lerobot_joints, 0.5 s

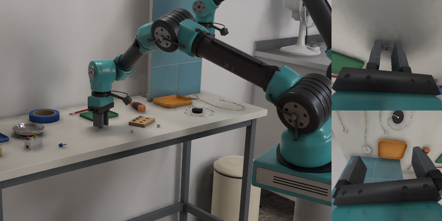R joints -1 31 96 -24 56 15, 636 -337 242, 0 0 -100, 0 100 0, 94. L joints -10 69 63 -25 54 33, 794 119 22, 0 0 -100, -12 99 0, 24. Camera -406 1624 622, 50 -82 -27, -85 -53 4
{"right_j1.pos": -0.6, "right_j2.pos": 31.1, "right_j3.pos": 95.8, "right_j4.pos": -24.4, "right_j5.pos": 55.9, "right_j6.pos": 14.9, "right_grip.pos": 100, "left_j1.pos": -10.0, "left_j2.pos": 69.2, "left_j3.pos": 62.7, "left_j4.pos": -24.6, "left_j5.pos": 54.1, "left_j6.pos": 32.5, "left_grip.pos": 25}

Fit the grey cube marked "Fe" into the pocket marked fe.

{"right_j1.pos": -0.6, "right_j2.pos": 31.1, "right_j3.pos": 95.8, "right_j4.pos": -24.4, "right_j5.pos": 55.9, "right_j6.pos": 14.9, "right_grip.pos": 100, "left_j1.pos": -9.9, "left_j2.pos": 69.4, "left_j3.pos": 62.9, "left_j4.pos": -24.8, "left_j5.pos": 53.7, "left_j6.pos": 32.7, "left_grip.pos": 0}
